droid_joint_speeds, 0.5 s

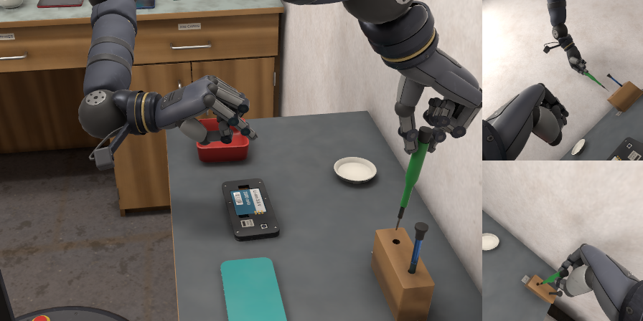R joints 89 37 -112 71 85 -37 23, 677 -226 1093, -7 -1 -100, 95 31 -7, 2, tips 16 35 124, 16 59 126, 6 45 62, -10 43 56, -22 42 50. L joints 23 5 -89 79 -76 -80 97, 464 -91 1016, 87 1 -49, -49 17 -86, 0, tips 21 -44 81, 17 -48 124, 6 -44 74, -10 -40 66, -23 -38 60. Torso joints 920. Base. Camera 509 -868 1489, -6 83 -56, 100 7 -1

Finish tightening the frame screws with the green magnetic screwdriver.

[0.00, 0.00, 0.00, 0.00, 0.00, -0.01, 0.00, 1.00, 0.000, 0.000, 0.000, 0.000, 0.000, 0.000, 0.000, 0.000, 0.000, 0.000, 0.000, 0.000, 0.002, -0.006, 0.006, 0.00, 0.00, 0.00, 0.00, 0.00, 0.00, 0.00, 1.00, 0.000, 0.000, 0.000, 0.000, 0.000, 0.000, 0.000, 0.000, 0.000, 0.000, 0.000, 0.000, 0.000, 0.000, 0.000, 0.000, 0.000, 0.000, 0.000]
